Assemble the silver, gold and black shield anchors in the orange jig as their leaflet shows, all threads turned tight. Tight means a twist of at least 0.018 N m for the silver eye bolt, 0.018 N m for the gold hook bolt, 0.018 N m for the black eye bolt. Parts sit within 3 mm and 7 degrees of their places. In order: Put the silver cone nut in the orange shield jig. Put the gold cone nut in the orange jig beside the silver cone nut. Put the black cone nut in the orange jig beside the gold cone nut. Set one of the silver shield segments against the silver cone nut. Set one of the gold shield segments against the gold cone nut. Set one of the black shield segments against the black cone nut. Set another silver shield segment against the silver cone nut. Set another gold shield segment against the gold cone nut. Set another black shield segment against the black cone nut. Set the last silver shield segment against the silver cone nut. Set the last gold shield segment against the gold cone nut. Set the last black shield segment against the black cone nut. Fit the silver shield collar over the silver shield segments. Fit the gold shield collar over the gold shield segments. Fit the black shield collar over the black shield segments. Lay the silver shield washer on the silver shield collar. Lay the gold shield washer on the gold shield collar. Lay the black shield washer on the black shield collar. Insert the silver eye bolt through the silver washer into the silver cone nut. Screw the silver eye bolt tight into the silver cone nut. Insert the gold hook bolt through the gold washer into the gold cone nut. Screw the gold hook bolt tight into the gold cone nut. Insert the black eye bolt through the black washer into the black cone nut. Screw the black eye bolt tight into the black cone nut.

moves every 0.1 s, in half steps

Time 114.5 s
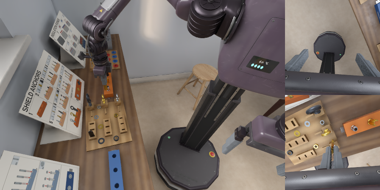C548 R462637393500600500507500600005e512522427 L574588279500600500408500539110e641476293

R488492603500518502500e528492517
R488492603502518502500e524498516
R488492603502518500500
R488494601500518500500
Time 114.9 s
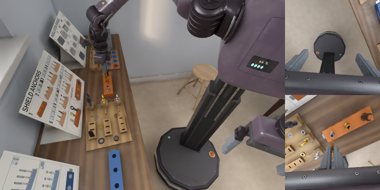C548 R459636416500600500521500598005e517520430 L574588279500600500408500539110e641476293

R490504590500516500500
R493516572502512500500
R497534546502508500500
R500550522
